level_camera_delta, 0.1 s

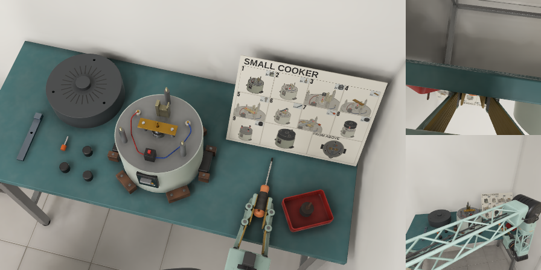R 180 1382 438, 27 7 96, -96 0 27, 31. Base. Camera 2141, 0 90 44, 100 0 0

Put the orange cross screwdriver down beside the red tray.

R500500500500500500512 B500500500
